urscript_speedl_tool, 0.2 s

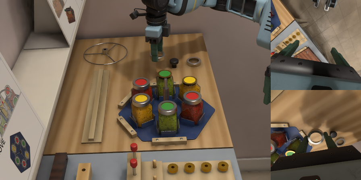R 31 710 1242, 0 100 1, 31 -1 95, 53. L 303 553 695, 0 100 0, 67 0 -74, 110. Base. Camera 805, -4 57 82, 100 6 0

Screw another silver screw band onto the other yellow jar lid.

speedl(in_tool([-0.150, -0.151, -0.073, 0.01, 0.00, -1.54]), a=5) # right
rq_move(153) # right
speedl(in_tool([0.000, 0.000, 0.000, 0.00, 0.00, 0.00]), a=5) # left
rq_move(0) # left
set_base([0.000, 0.000, 0.00])
